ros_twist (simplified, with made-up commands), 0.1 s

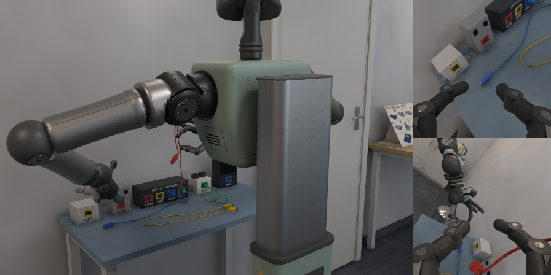R 402 5 1119, 25 97 -8, 66 -11 75, 30, tips 0 -25 145, 23 103 129, 0 23 147, -23 102 130. L 513 246 937, 72 -40 -56, -65 -66 -37, 35, tips 0 27 144, 23 -102 129, 0 -26 146, -23 -102 129. Base. Camera -818 795 1423, 79 -58 -20, -59 -80 -1

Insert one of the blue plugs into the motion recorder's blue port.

right_twist: {linear: {x: -0.007, y: -0.002, z: 0.009}, angular: {x: 0.03, y: 0.00, z: 0.05}}
right_gripper: {position: 0.030}
right_thumb: {thumb_x: 0.000, thumb_y: 0.000, thumb_z: 0.000}
right_index: {index_x: 0.000, index_y: 0.000, index_z: 0.000}
right_middle: {middle_x: 0.000, middle_y: 0.000, middle_z: 0.000}
right_ring: {ring_x: 0.000, ring_y: 0.010, ring_z: -0.015}
left_twist: {linear: {x: 0.000, y: 0.000, z: 0.000}, angular: {x: 0.00, y: 0.00, z: 0.00}}
left_gripper: {position: 0.036}
left_thumb: {thumb_x: 0.000, thumb_y: 0.000, thumb_z: 0.000}
left_index: {index_x: 0.000, index_y: 0.000, index_z: 0.000}
left_middle: {middle_x: 0.000, middle_y: 0.000, middle_z: 0.000}
left_ring: {ring_x: 0.000, ring_y: 0.000, ring_z: 0.000}
cmd_vel: {linear: {x: 0.000, y: 0.000}, angular: {z: 0.00}}
